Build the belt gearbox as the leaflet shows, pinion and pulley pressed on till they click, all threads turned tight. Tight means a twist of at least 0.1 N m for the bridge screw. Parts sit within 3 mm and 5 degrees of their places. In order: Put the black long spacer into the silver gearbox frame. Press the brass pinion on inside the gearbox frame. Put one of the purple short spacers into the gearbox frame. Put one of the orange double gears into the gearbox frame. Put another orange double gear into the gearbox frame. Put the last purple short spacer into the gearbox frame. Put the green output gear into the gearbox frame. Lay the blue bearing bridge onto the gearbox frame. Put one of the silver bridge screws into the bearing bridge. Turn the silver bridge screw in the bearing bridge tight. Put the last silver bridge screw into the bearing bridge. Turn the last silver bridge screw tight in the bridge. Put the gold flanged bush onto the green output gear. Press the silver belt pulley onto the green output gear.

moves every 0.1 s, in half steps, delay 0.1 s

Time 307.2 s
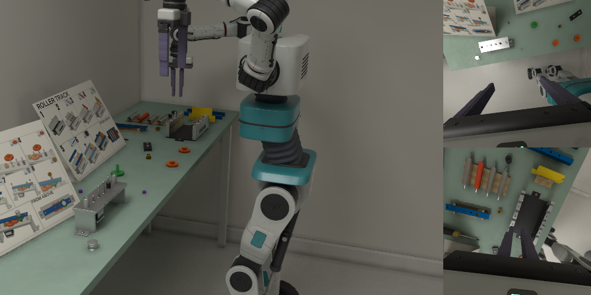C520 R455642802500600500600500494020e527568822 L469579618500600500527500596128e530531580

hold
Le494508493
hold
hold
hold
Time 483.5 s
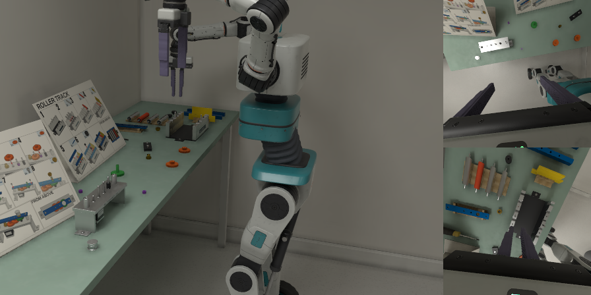C520 R455642802500600500600500494020e527568822 L469579618500600500527500596128e530531580

hold
hold
hold
Le493508495
hold
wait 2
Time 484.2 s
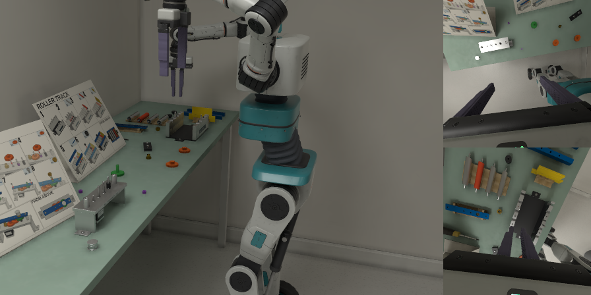C520 R455642802500600500600500494020e528568822 L468579617500600500527500596128e529533579

hold
hold
Le494506493
hold
hold
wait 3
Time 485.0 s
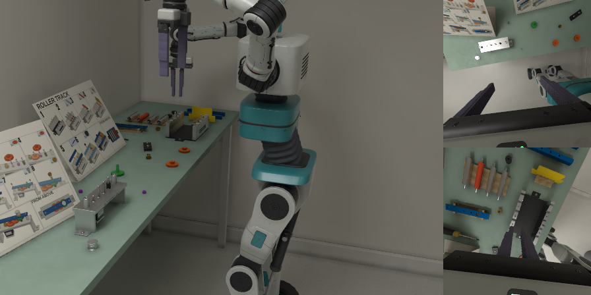C520 R455642802500600500600500494020e527568822 L469579618500600500527500596128e528533578

Le493506495
hold
hold
hold
hold
Le504494506
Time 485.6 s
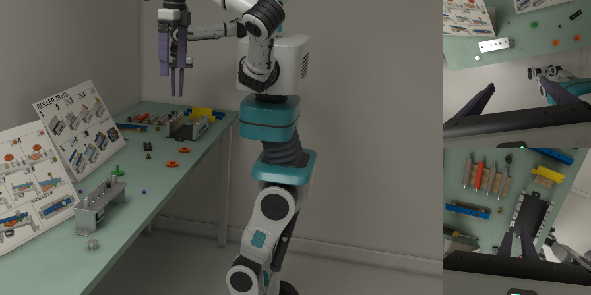C520 R455642802500600500600500494020e527568822 L469579618500600500527500596128e528534577

Le517482517
Le525472525
Le520476521
hold
hold
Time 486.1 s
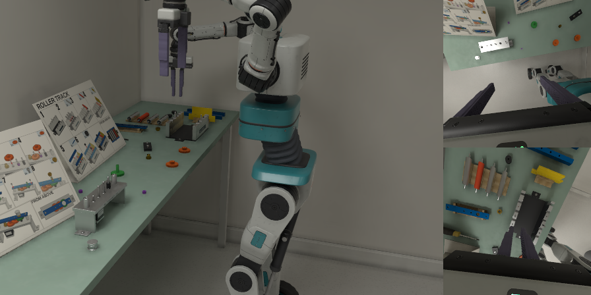C520 R455642802500600500600500494020e528568822 L469578618500600500527500596128e532529581

hold
hold
Le494508493
hold
hold
hold
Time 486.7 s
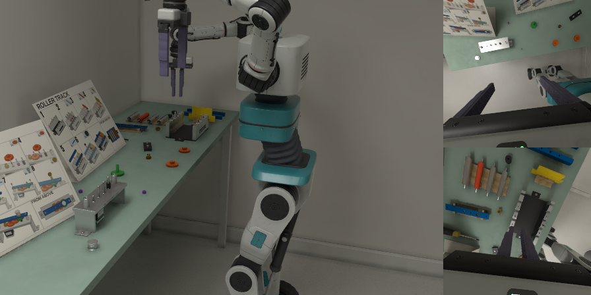C520 R455643802500600500600500494020e528568822 L468579618500600500527500596128e531530581

hold
hold
Le494506493
hold
hold
hold
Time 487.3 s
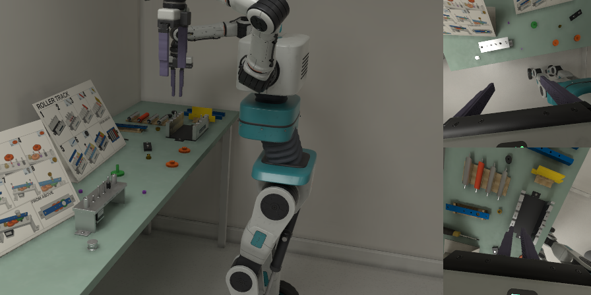C520 R455642802500600500600500494020e527568822 L469579618500600500527500596128e531531580

hold
Le494508493
hold
hold
Le495504496
hold
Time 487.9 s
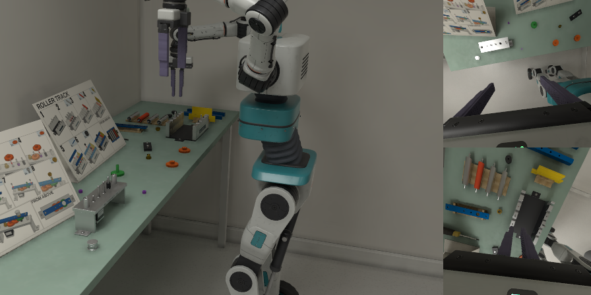C520 R455642802500600500600500494020e527568822 L468579617500600500527500596128e530532579

hold
hold
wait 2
Le493508495
hold
hold
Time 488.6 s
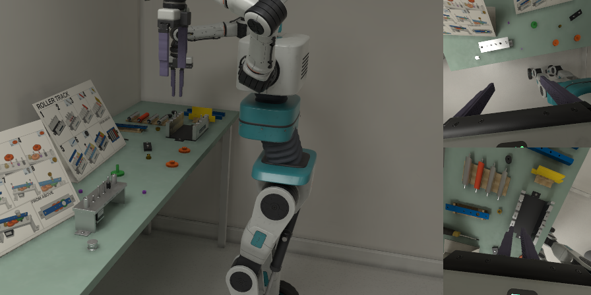C520 R455643802500600500600500494020e527568822 L469579618500600500527500596128e529533578

hold
hold
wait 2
Le495506496
hold
hold
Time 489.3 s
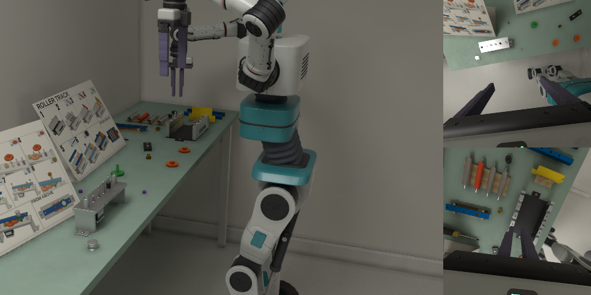C520 R455642802500600500600500494020e528568822 L469579618500600500527500596128e528534577

hold
Le505494504
Le516480515
Le523472524
Le522476521
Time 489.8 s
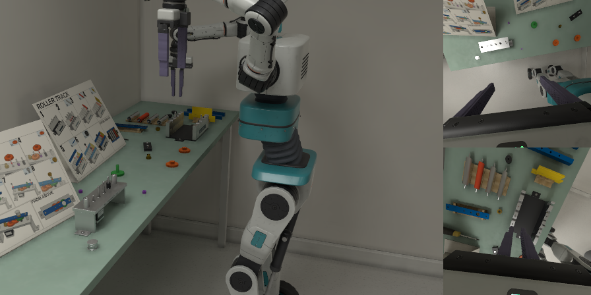C520 R455642802500600500600500494020e528568822 L468579617500600500527500596128e529532579

hold
hold
hold
hold
hold
Le494508493
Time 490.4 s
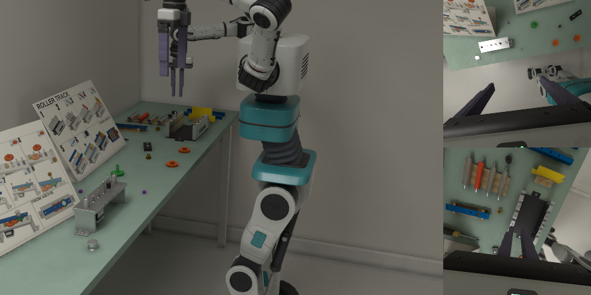C520 R455642802500600500600500494020e527568822 L468579618500600500527500596128e532529581

hold
hold
hold
hold
hold
Le492508493
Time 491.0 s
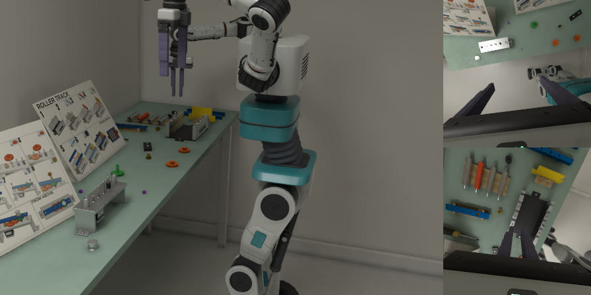C520 R455642802500600500600500494020e528568822 L468579618500600500527500596128e531530581

hold
hold
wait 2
Le495504496
hold
Le494506493
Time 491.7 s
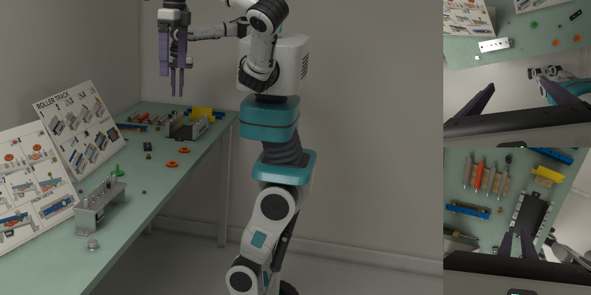C520 R455642802500600500600500494020e528568822 L469579618500600500527500596128e530532579

hold
hold
hold
hold
hold
Le493508495
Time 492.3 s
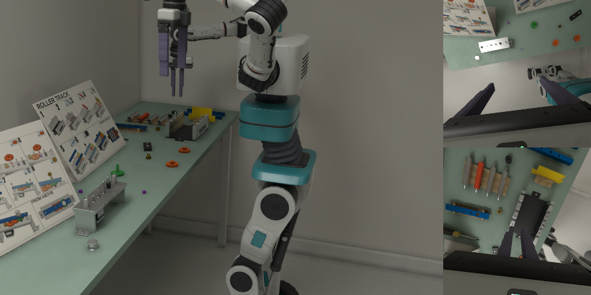C520 R455642802500600500600500494020e527568822 L468579618500600500527500596128e529533578

hold
hold
hold
hold
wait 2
Le493506495
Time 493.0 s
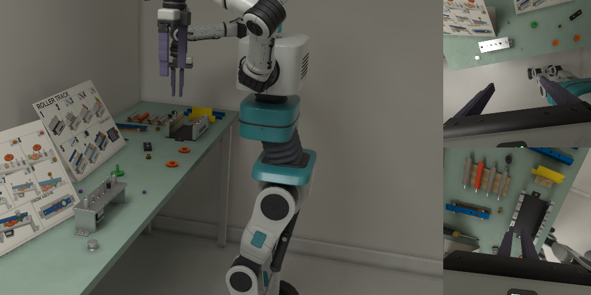C520 R455642802500600500600500494020e528568822 L468579618500600500527500596128e528534578

hold
hold
hold
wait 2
Le516482515
Le529468526
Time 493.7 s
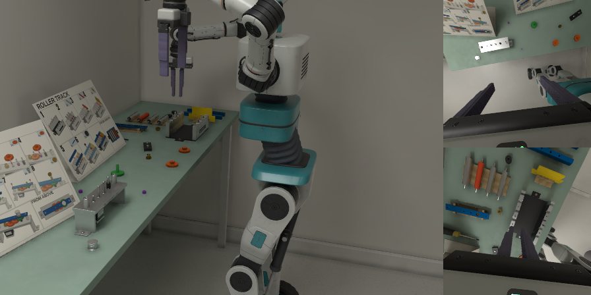C520 R455642802500600500600500494020e527568822 L468579618500600500527500596128e528534577

Le523474524
hold
hold
hold
hold
